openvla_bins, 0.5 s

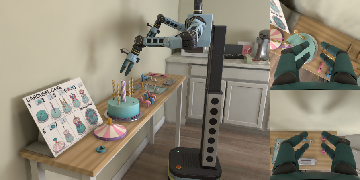R 136 -486 2404, -46 77 44, 39 -27 88, 34, tips 19 -25 131, 19 25 131, -19 25 131, -19 -25 131. L -70 -119 1630, -49 84 23, -4 -29 96, 27, tips 19 22 131, 19 -22 131, -19 -21 131, -19 22 131. Base. Camera 1483, 0 -96 -29

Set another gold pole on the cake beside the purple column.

128 128 128 128 128 128 79 128 128 128 128 128 128 128 128 128 128 128 128 150 125 208 127 159 138 65 128 128 128 128 128 128 128 128 128 128 128 128 128 128 128
